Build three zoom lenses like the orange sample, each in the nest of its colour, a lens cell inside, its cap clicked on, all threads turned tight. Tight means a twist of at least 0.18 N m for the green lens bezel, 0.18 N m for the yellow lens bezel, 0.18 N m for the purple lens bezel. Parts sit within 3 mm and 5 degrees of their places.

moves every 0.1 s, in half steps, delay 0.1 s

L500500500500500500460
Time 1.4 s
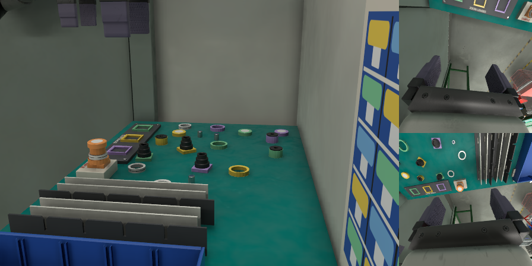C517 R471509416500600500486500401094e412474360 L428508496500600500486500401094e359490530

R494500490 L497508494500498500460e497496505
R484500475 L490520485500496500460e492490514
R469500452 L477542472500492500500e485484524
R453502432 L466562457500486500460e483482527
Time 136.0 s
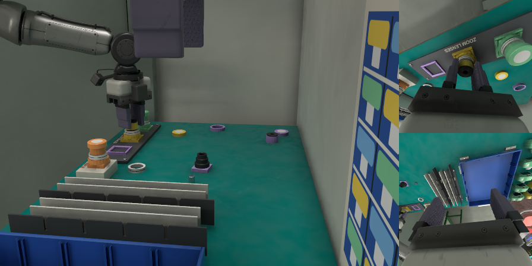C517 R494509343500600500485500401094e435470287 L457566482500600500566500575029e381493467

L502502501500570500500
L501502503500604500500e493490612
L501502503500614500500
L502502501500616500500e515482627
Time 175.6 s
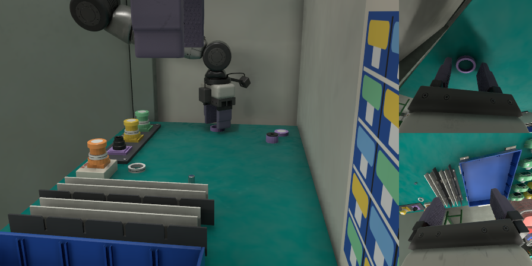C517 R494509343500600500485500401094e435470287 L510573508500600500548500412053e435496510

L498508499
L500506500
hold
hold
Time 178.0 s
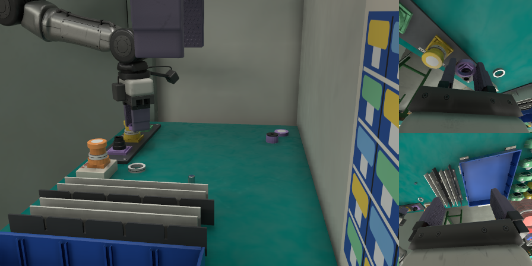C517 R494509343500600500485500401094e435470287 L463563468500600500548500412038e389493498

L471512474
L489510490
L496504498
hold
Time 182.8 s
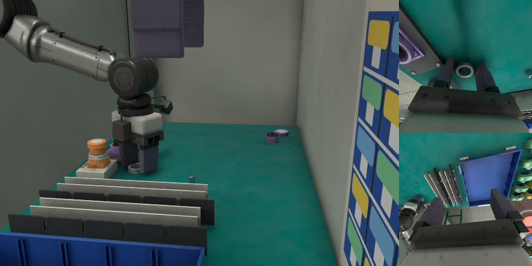C517 R494509343500600500485500401094e435470287 L468576439500600500576500435047e397500467

hold
hold
hold
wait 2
L499486502500502500500
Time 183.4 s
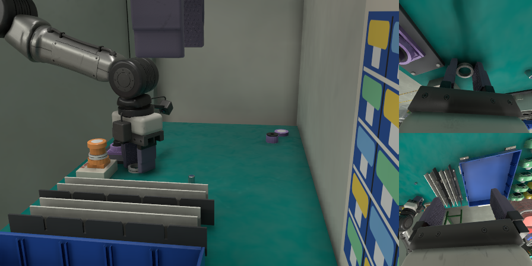C517 R494509343500600500485500401094e435470287 L468576439500600500576500435034e397500467

L496470507500504500500
L485454524500508500500
L475450543500510500500
L464456565500514500500
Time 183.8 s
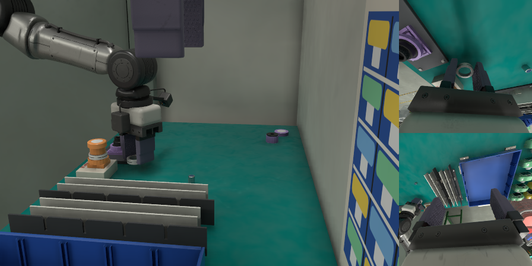C517 R494509343500600500485500401094e435470287 L467570441500600500574500433034e394499469

L458468575500516500500
L458480575500514500500
L464490565500512500500
L476502542500508500500
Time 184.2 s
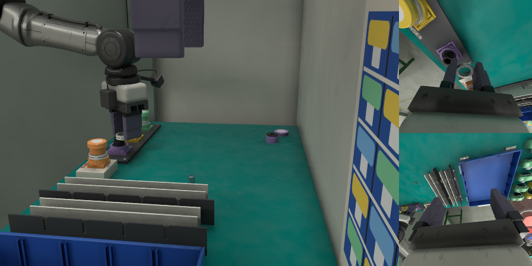C517 R494509343500600500485500401094e435470287 L459563455500600500567500426034e385494482

L487510525500504500500
L493510510e501496516
hold
hold
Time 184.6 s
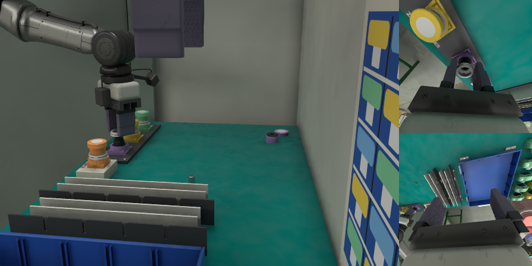C517 R494509343500600500485500401094e435470287 L455564461500600500564500423034e382492488

hold
hold
L502504501
L502508501
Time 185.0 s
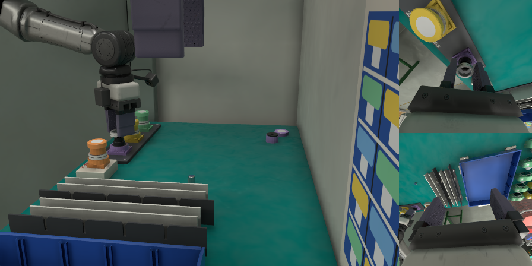C517 R494509343500600500485500401094e435470287 L455564461500600500564500423034e382492489

L500510500
L498510499
L500510500
L501512498
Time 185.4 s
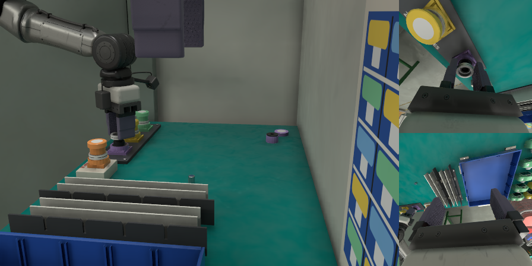C517 R494509343500600500485500401094e435470287 L455566461500600500564500423034e383492488

L500512500
L500510500
L500510500
L500510500500502500511
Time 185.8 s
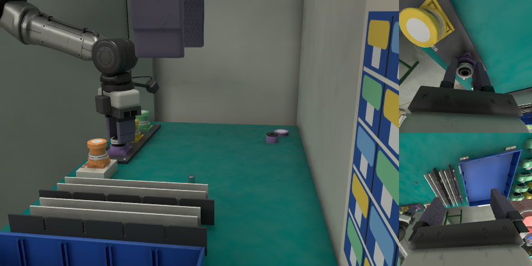C517 R494509343500600500485500401094e435470287 L455568461500600500564500423034e384493488

hold
L500502500500500500500
hold
hold
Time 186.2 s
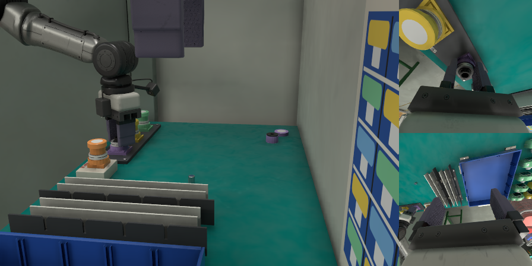C517 R494509343500600500485500401094e435470287 L455569461500600500564500423035e384493488

hold
hold
hold
L500484500
L504470497
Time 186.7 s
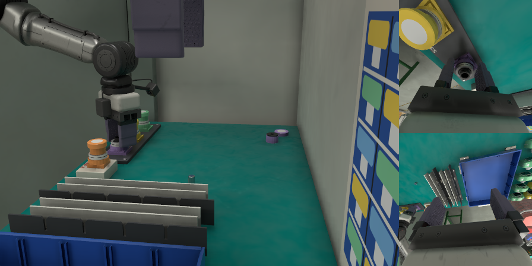C517 R494509343500600500485500401094e435470287 L455569461500600500564500423045e384493488

L522462480
L543466457500500500480
L561476435
L568490427
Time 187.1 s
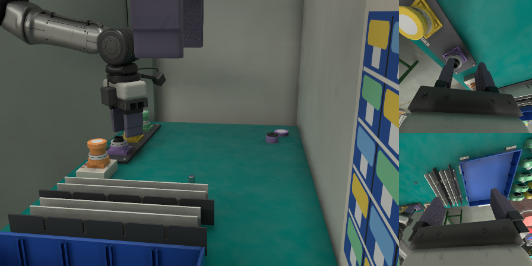C517 R494509343500600500485500401094e435470287 L461562455500600500564500423045e386494485

L571496424
L573496425
L572496427
L570500426
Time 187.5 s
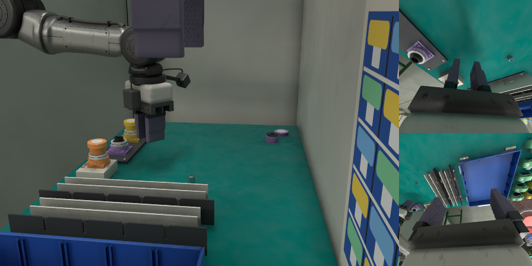C517 R494509343500600500485500401094e435470287 L476561440500600500564500423025e400501473

L570508426e579514449
L568516430
L557526442
L542534454
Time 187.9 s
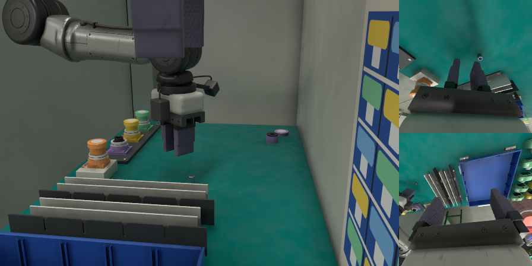C517 R494509343500600500485500401094e435470287 L490563425500600500564500423025e416504462

L523536474
L510528489
L503516499
hold
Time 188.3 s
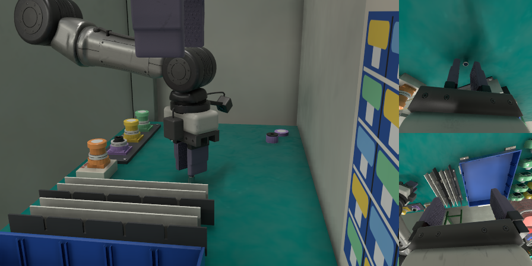C517 R494509343500600500485500401094e435470287 L495570420500600500564500423025e424504456

L500500500
hold
L500502500
L500508500
L500514500
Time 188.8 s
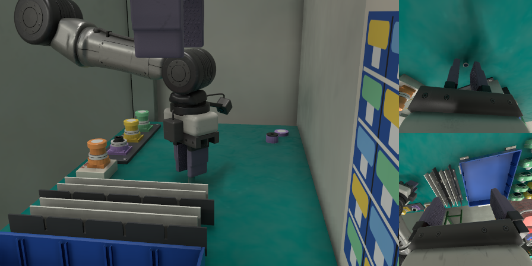C517 R494509343500600500485500401094e435470287 L495571420500600500564500423025e424504456

L500516500
L501514498500500500483
hold
L500504500
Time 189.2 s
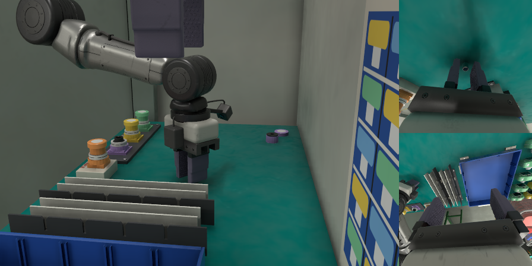C517 R494509343500600500485500401094e435470287 L495574420500600500564500423025e425504456

hold
hold
hold
hold
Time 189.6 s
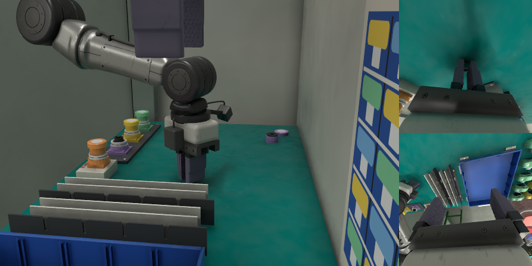C517 R494509343500600500485500401094e435470287 L495574420500600500564500423011e426504456

hold
L500500500500500500496
L500500500500500500504
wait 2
L495486506
L484472517
L463470537
L441474557
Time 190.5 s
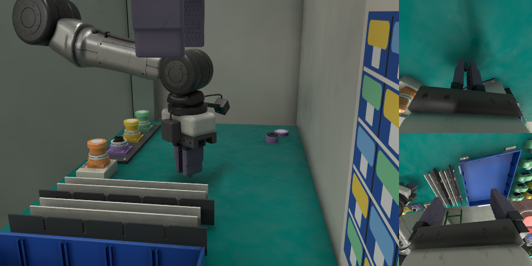C517 R494509343500600500485500401094e435470287 L493570422500600500564500423010e423504457

L427476570
L423478575e417490563
L422480576
L421482578
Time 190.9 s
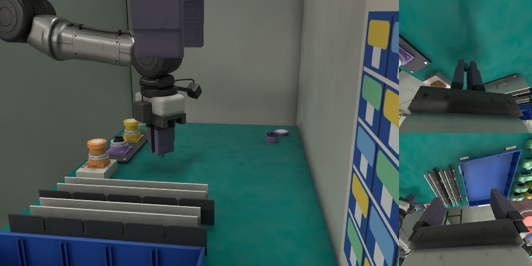C517 R494509343500600500485500401094e435470287 L478565436500600500564500423010e407503468

L421482578
L423482575
L430486569
L440492559
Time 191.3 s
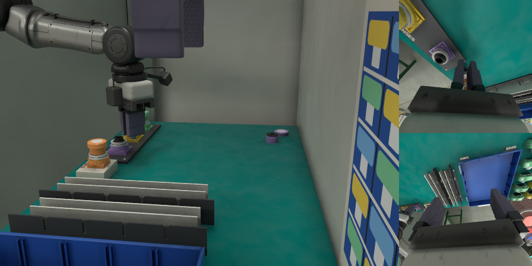C517 R494509343500600500485500401094e435470287 L464561450500600500564500423010e390497480

L457502543
L476510524
L490510511
hold
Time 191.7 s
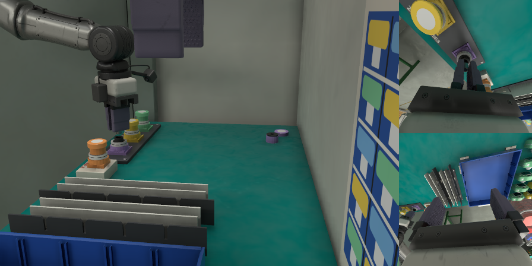C517 R494509343500600500485500401094e435470287 L454561460500600500564500423010e381491488

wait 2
L500502500
L500506500
L500508500
L501508498
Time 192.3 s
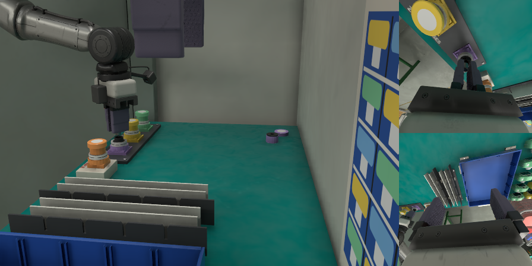C517 R494509343500600500485500401094e435470287 L454562460500600500564500423010e381491488

L501508498
L500508500
L500508500
L502508501
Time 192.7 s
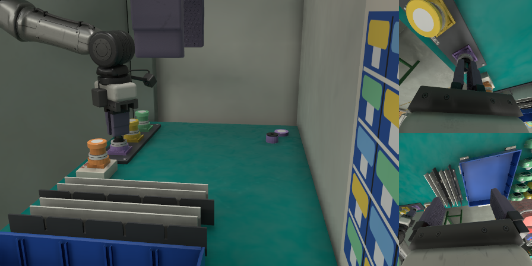C517 R494509343500600500485500401094e435470287 L454564460500600500564500423010e381492487

L500506500500500500512e505502507
L500504500e503500506
hold
hold
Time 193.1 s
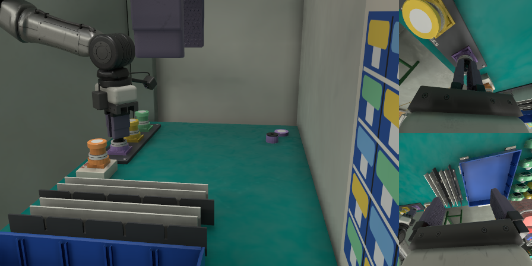C517 R494509343500600500485500401094e435470287 L454565460500600500564500423010e382492488

hold
hold
hold
hold
L504484502
